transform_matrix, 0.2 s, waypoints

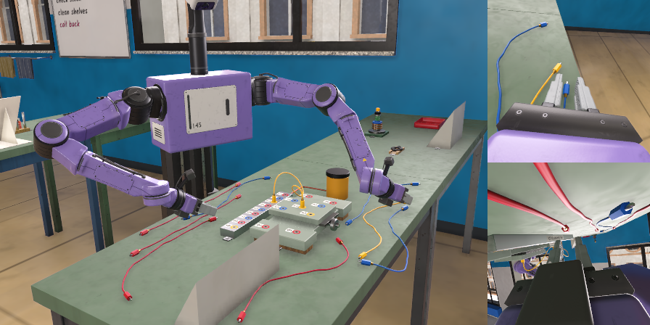R 286 -109 42, -10 86 -50, -99 -11 0, 26. L 584 456 43, -10 86 -50, 99 12 0, 26. Base. Camera 1517 -715 605, -82 49 -29, 52 85 -3
right matrix: 0.053 -0.994 -0.098 0.286 -0.494 -0.112 0.862 -0.109 -0.868 0.003 -0.497 0.042; gripper: 0.026
left matrix: -0.060 0.993 -0.100 0.584 0.495 0.117 0.861 0.456 0.867 0.002 -0.499 0.043; gripper: 0.026
base: 0.000 0.000 0.000

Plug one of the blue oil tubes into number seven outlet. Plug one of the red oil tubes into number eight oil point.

right matrix: 0.057 -0.995 -0.086 0.286 -0.502 -0.103 0.859 -0.109 -0.863 -0.006 -0.505 0.021
left matrix: -0.065 0.992 -0.106 0.584 0.496 0.124 0.859 0.455 0.866 0.003 -0.500 0.019
base: 0.000 0.000 -0.001
